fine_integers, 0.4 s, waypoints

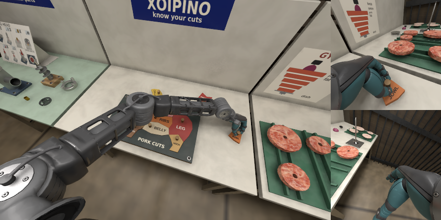R 360 -388 246, 15 13 -98, 21 -97 -9, 96, tips 15 -12 123, 21 106 124, 4 106 125, -13 107 122. L 690 -36 32, -14 -44 -89, -95 31 0, 19, tips 15 -29 124, 24 -60 126, 6 -65 125, -10 -41 66. Base. Head 43 55. Camera 213 50 645, 42 40 -82, 69 -73 0
36032,-38825,24650,-30057,-3096,-2517,9600,1493,-1203,12307,2112,10565,12424,394,10633,12532,-1255,10668,12163,68975,-3563,3192,16067,-22046,3976,1870,1486,-2859,12446,2365,-5980,12581,637,-6479,12545,-984,-4054,6585,0,0,0,7570,9541

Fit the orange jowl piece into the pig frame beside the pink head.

36036,-38833,24665,-30058,-3098,-2522,9600,1492,-1200,12307,2113,10562,12425,393,10631,12533,-1256,10666,12164,68975,-3549,3210,16067,-22047,3976,1117,1474,-2955,12470,2400,-5660,12532,638,-5524,12570,-982,-4054,6594,7,-16,0,7573,9540
